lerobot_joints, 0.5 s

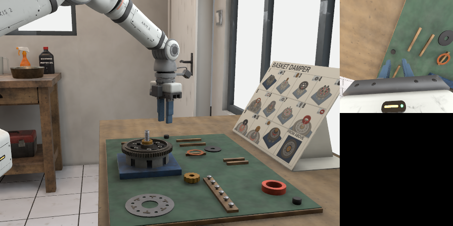R joints -48 58 63 0 59 9, 528 511 905, -1 -1 -100, 62 -78 0, 31. Torso joints 539. Base. Camera 522 -593 1155, 2 98 -21, 100 -2 0
{"j1.pos": -47.5, "j2.pos": 58.2, "j3.pos": 63.1, "j4.pos": -0.1, "j5.pos": 59.4, "j6.pos": 9.1, "grip.pos": 28, "t1.pos": 539.4, "forward.pos": 0.0, "left.pos": 0.0, "turn_left.pos": 0.0}

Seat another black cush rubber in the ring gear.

{"j1.pos": -48.1, "j2.pos": 63.1, "j3.pos": 57.7, "j4.pos": -0.1, "j5.pos": 59.5, "j6.pos": 8.3, "grip.pos": 28, "t1.pos": 539.4, "forward.pos": 0.2, "left.pos": 0.0, "turn_left.pos": 0.0}
